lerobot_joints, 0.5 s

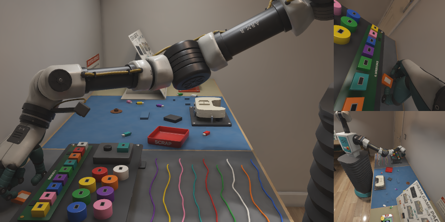R joints 23 56 60 70 -60 -38, 461 -639 15, 1 -5 -100, 99 14 0, 22, tips 17 21 106, 17 73 108, 6 43 74, -10 40 66, -21 39 59. Torso joints 337. Base. Camera 783 -99 372, -81 -50 -31, -53 85 0
{"j1.pos": 22.9, "j2.pos": 55.6, "j3.pos": 60.0, "j4.pos": 69.9, "j5.pos": -60.0, "j6.pos": -38.3, "grip.pos": 23, "thumb_x.pos": 16.6, "thumb_y.pos": 20.8, "thumb_z.pos": 106.4, "index_x.pos": 16.6, "index_y.pos": 73.2, "index_z.pos": 107.8, "middle_x.pos": 6.2, "middle_y.pos": 43.1, "middle_z.pos": 74.3, "ring_x.pos": -10.1, "ring_y.pos": 40.2, "ring_z.pos": 65.9, "little_x.pos": -21.0, "little_y.pos": 39.2, "little_z.pos": 59.4, "t1.pos": 337.1, "forward.pos": 0.0, "left.pos": 0.0, "turn_left.pos": 0.0}

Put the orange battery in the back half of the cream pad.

{"j1.pos": 27.2, "j2.pos": 52.8, "j3.pos": 53.8, "j4.pos": 68.2, "j5.pos": -60.3, "j6.pos": -43.5, "grip.pos": 23, "thumb_x.pos": 16.6, "thumb_y.pos": 20.5, "thumb_z.pos": 106.5, "index_x.pos": 16.5, "index_y.pos": 73.4, "index_z.pos": 107.9, "middle_x.pos": 6.2, "middle_y.pos": 43.2, "middle_z.pos": 74.5, "ring_x.pos": -10.2, "ring_y.pos": 40.2, "ring_z.pos": 66.0, "little_x.pos": -20.6, "little_y.pos": 39.2, "little_z.pos": 59.5, "t1.pos": 337.1, "forward.pos": 0.0, "left.pos": 0.0, "turn_left.pos": 0.0}
